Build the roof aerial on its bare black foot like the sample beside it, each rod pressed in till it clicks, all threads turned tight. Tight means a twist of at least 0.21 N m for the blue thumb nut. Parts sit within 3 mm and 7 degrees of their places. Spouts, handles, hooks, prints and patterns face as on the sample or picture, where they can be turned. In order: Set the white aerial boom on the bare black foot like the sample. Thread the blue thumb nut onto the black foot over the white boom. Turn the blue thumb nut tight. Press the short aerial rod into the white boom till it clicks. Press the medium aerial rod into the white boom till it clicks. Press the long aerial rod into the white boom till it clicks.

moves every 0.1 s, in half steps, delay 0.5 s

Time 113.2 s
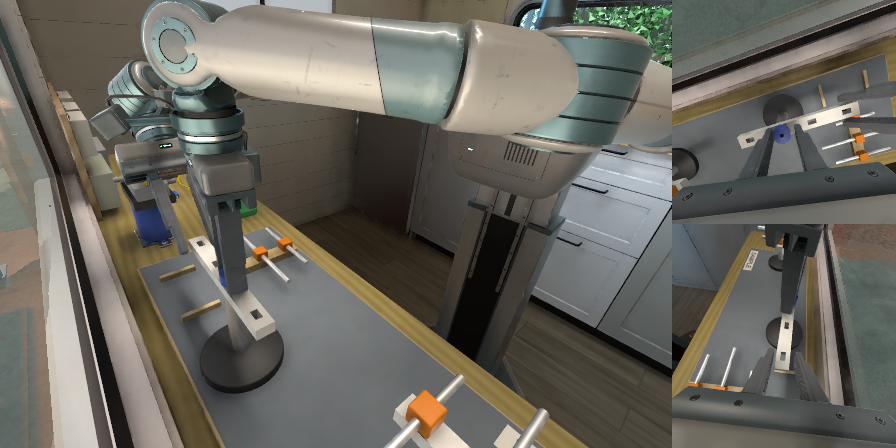C529 R450573357540578451422501437037e455521470 L468570335501600500450501587039e554507333

R484470537503500505500 L506498500499442502500
R495474541503500505500 L506498500500468500461
R507498549504500506500
R516530560504500506500 L504498501
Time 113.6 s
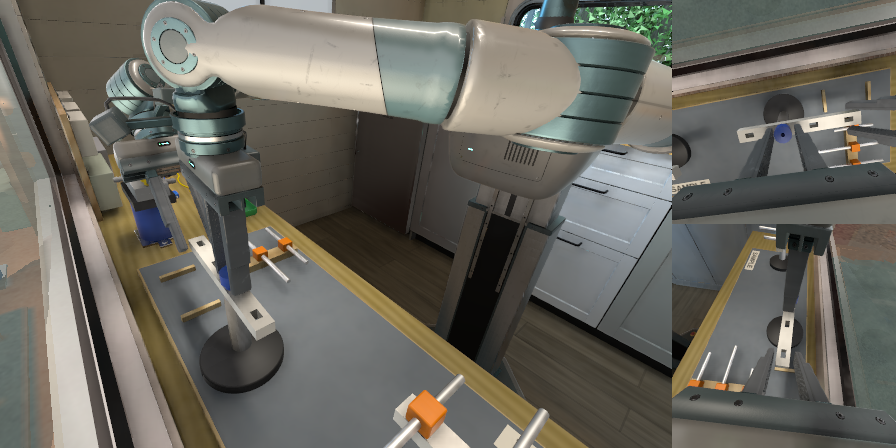C529 R448573359541578452423501436037e455521470 L469570335501600500434501575039e554507333

R521564566
R525584565503500505500
R526592557505500504500
R526588544504500506500e505528537
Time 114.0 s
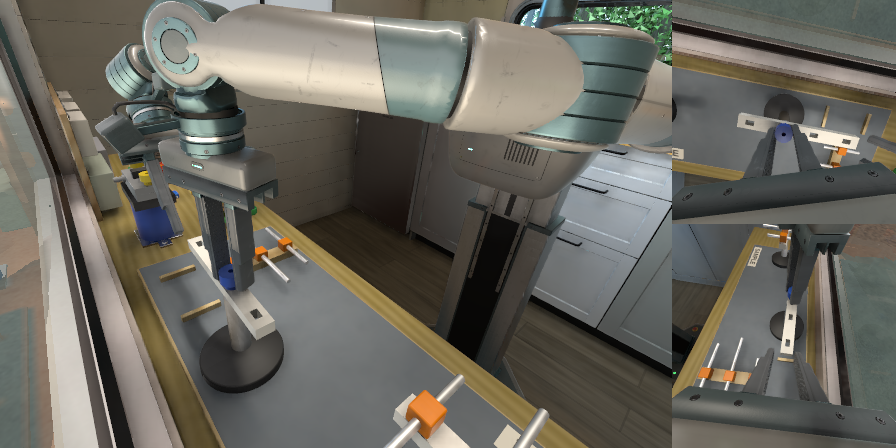C529 R445569366539579453423500436037e455518475 L469570335501600500414501551030e554507332

R520572530e503522518
R515552519
R507526511502500501500
hold
